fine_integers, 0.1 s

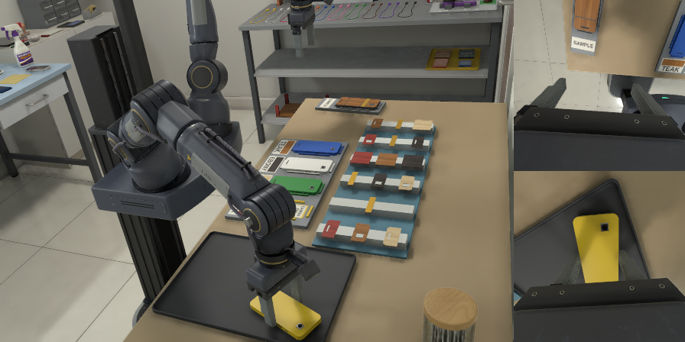R 561 -511 24, 0 0 -100, -39 -92 0, 63. L 332 383 229, 0 0 -100, 1 -100 0, 110. Base. Camera 866 -1118 712, -40 77 -50, 91 38 -14
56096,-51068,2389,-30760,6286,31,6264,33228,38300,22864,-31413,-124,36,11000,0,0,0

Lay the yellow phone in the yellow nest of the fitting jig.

55853,-50241,4783,-30810,6016,49,5472,33209,38300,22877,-31419,-125,30,11000,-7,0,3
